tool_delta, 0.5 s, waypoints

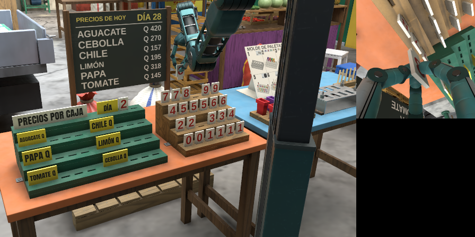R 17 417 1532, -22 97 -13, -47 -22 -85, 2, tips 0 -7 151, 12 7 152, -5 3 151. Base. Camera 709, 1 39 92, 100 -2 0

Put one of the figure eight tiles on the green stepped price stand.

R417647589496505502501t500513492i480489488m517489487 B500500500
